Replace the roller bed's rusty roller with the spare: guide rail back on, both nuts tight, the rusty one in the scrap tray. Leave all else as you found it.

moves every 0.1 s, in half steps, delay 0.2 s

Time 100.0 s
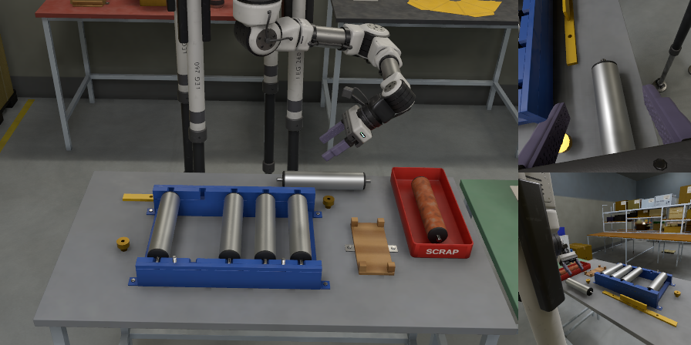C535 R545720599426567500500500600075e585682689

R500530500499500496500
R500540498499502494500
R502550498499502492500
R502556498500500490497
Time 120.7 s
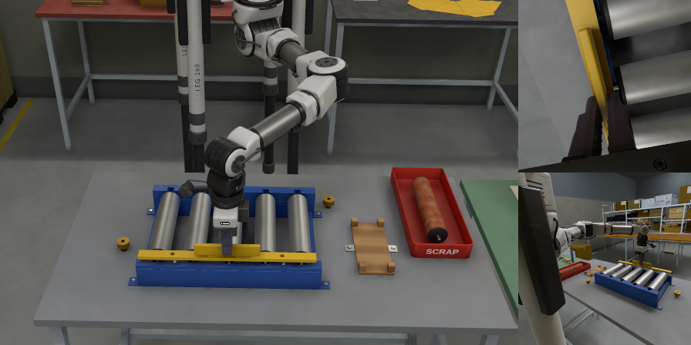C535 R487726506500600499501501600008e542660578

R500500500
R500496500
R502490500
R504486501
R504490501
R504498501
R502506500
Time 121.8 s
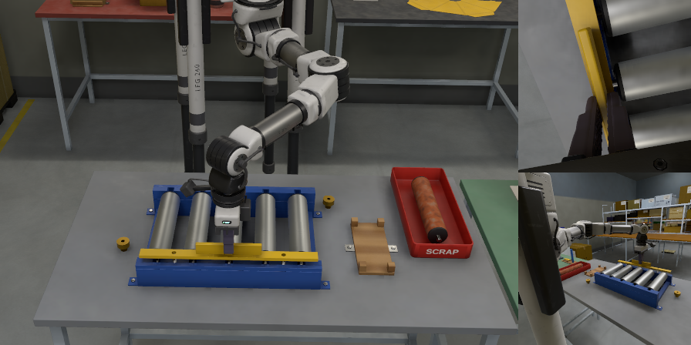C535 R488725506500600499501501600008e542660578

hold
hold
R500502500
R500508500
R500510500
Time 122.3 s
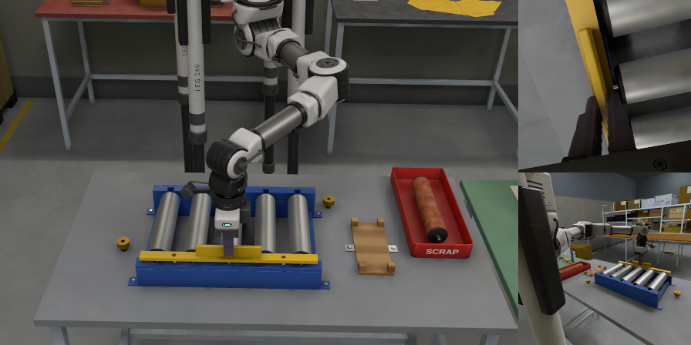C535 R488726506500600499501501600008e542660578

R500510500500500500515
R500506500
hold
hold
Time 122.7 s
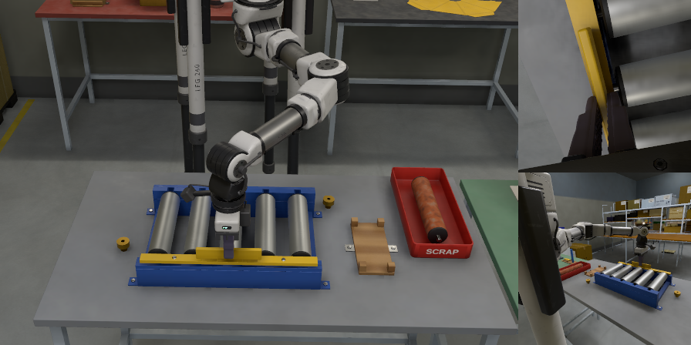C535 R488729506500600499501501600008e542661578

hold
hold
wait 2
R500494500
R498488500
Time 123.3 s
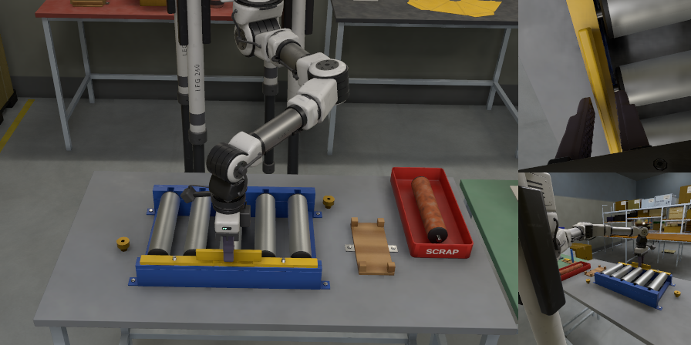C535 R488729506500600499501501600023e542661578

R493478503500494500500
R484472507500486500503
R465472516500468500500
R442478526500452500507
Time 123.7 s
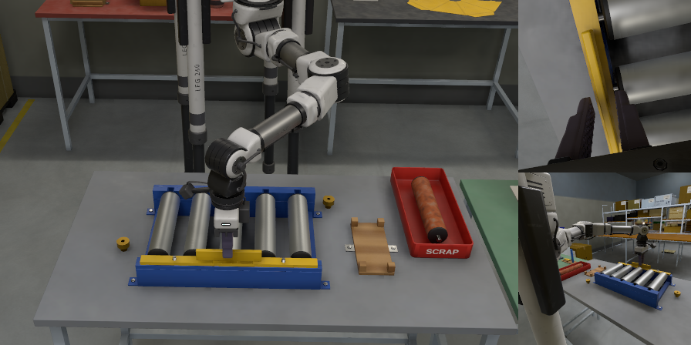C535 R487725506500600499498501600023e542660578

R421488535502434500500
R407494540502420500504
R401498543500414500500
R398500545500412500504
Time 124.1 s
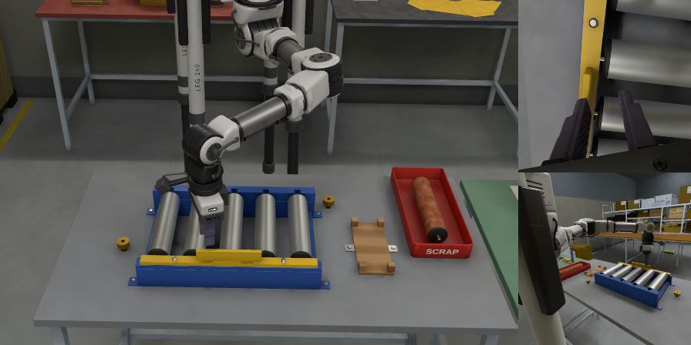C535 R474721512500600500460500592034e538657577

R398502547500410502500
R398500547500410502504
R398500545500410500500
R399500543500410500503
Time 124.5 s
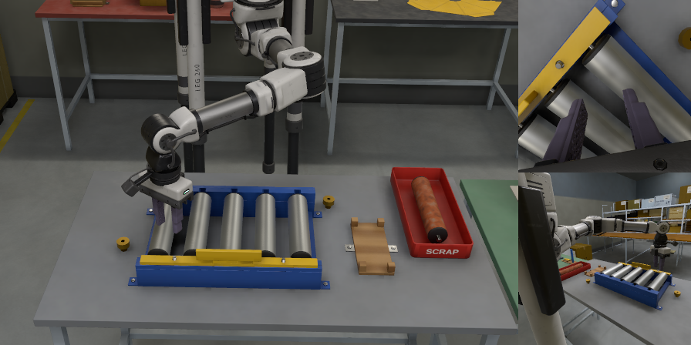C535 R452722521500600499413500549042e528654573

R407508540500410500500
R423516535500410502500
R445530525500410502500
R465542516502412502500
